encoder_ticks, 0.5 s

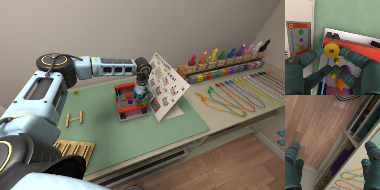R joints -25 118 31 108 115 -85 -46, 431 -340 274, 0 0 -100, 24 97 0, 112, tips 19 -66 131, 19 66 131, -19 66 131, -19 -66 131. L joints 95 47 -106 91 -87 78 -172, 519 235 117, 1 1 -100, -81 58 0, 26, tips 18 20 130, 19 -22 132, -19 -9 127, -19 6 127. Torso joints 700. Base. Head 27 45. Camera 127 36 603, 63 32 -71, 45 -89 0
1765,3395,2401,3272,3362,1078,1525,112,19,-66,131,19,66,131,-19,66,131,-19,-66,131,3131,2578,845,3079,1056,2935,86,26,18,20,130,19,-22,132,-19,-9,127,-19,6,127,700,0,0,2048,2352,2560

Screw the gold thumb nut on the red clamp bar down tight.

1764,3396,2402,3271,3362,1078,1525,112,19,-66,131,19,66,131,-19,66,131,-19,-66,131,3129,2580,847,3075,1063,2934,148,30,18,23,130,19,-24,131,-19,-20,129,-19,20,129,700,0,0,2048,2352,2560
